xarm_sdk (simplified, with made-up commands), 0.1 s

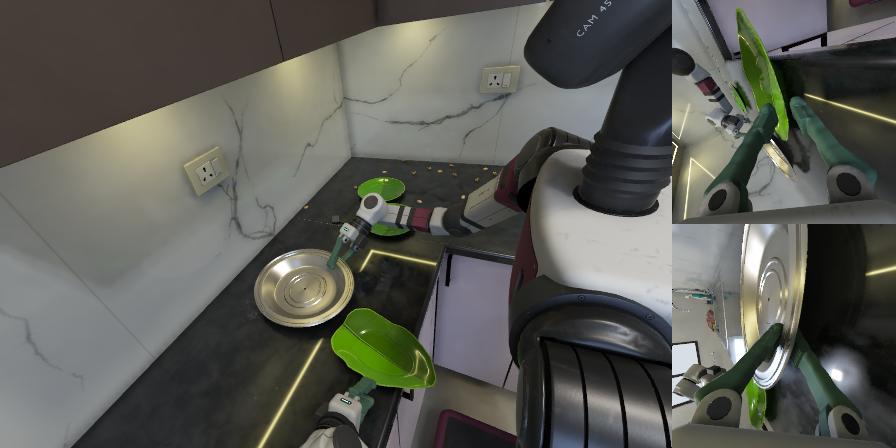R 540 -159 43, 36 76 -54, -23 -48 -84, 2. L 319 135 44, 1 -82 -57, -1 57 -82, 18. Camera 163 363 642, 45 -68 -58, -88 -45 -15
right.set_servo_cartesian([540.1, -158.6, 42.8, -122.5, 0.2, -25.3])
right.set_gripper_position(16)
left.set_servo_cartesian([318.6, 135.2, 44.3, -125.1, -0.3, -179.0])
left.set_gripper_position(153)

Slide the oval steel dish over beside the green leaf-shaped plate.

right.set_servo_cartesian([551.0, -142.4, 36.3, -119.2, -0.1, -25.1])
right.set_gripper_position(0)
left.set_servo_cartesian([318.1, 134.7, 44.6, -125.1, -0.3, -179.0])
